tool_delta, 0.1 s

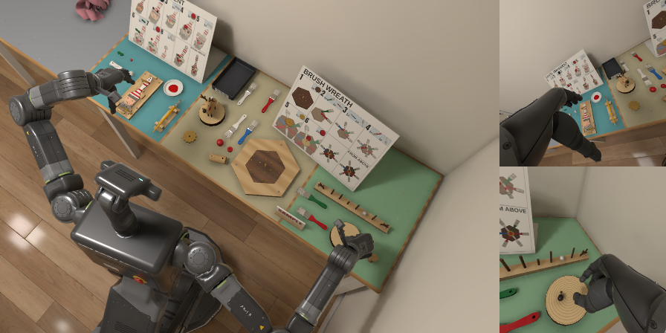R 357 1344 276, -7 94 34, 98 0 21, 12, tips 15 27 124, 15 66 126, 6 44 75, -10 40 66, -21 39 59. L -409 1047 667, 0 100 0, -37 0 -93, 96, tips 15 12 123, 21 -106 124, 4 -106 125, -13 -107 122, -28 -104 102. Base. Camera 1419, 0 93 38, 100 0 0

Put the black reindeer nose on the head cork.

R516485509501532499499t500500500i500500500m499500500r500500499l500500500 L500500500 B500500500
